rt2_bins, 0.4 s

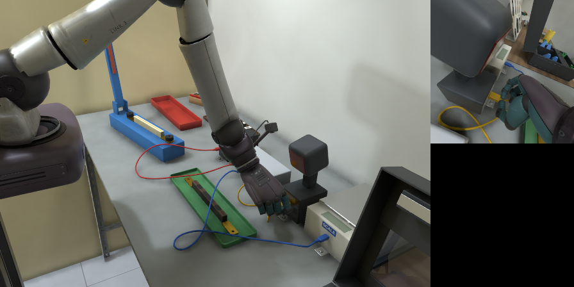R 574 -153 31, 33 2 -94, 4 -100 0, 0, tips 19 38 105, 21 54 108, 7 44 64, -10 41 57, -21 41 51. Base. Camera 125 -727 583, 39 80 -46, 90 -43 0

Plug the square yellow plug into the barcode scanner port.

0 132 128 131 128 128 128 255 128 128 128 128 127 128 128 129 128 128 128 128 128 129 128 127 128 128
